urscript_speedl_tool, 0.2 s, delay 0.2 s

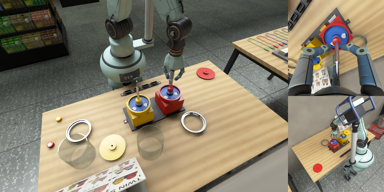R 127 491 533, 1 100 0, 69 0 -72, 30, tips 0 -23 146, 20 12 146, -20 11 146. Base. Camera 718, -2 76 65, 100 3 0

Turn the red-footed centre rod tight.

speedl(in_tool([-0.001, -0.002, -0.001, -0.03, 0.02, -2.21]), a=5)
rq_move(212)
set_thumb([0.000, 0.028, 0.000])
set_index([-0.025, -0.010, 0.000])
set_middle([0.020, -0.011, 0.000])
set_base([0.000, 0.000, 0.00])
